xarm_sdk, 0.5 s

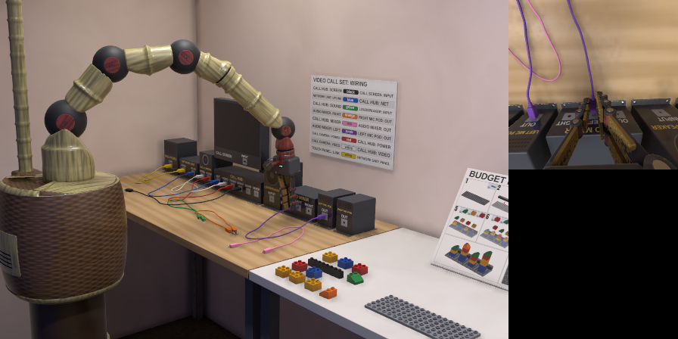R 697 -335 855, 13 -2 -99, 9 100 0, 13. Base. Camera -849 -1828 1451, 66 72 -21, 74 -68 0
arm.set_servo_cartesian([697.2, -334.6, 854.5, -179.8, 7.8, 174.9])
arm.set_gripper_position(83)
base.move(0.0, 0.0, 0.0)

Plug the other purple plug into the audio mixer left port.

arm.set_servo_cartesian([707.9, -335.8, 854.6, -179.8, 9.1, 175.0])
arm.set_gripper_position(0)
base.move(-0.1, 0.0, 0.0)
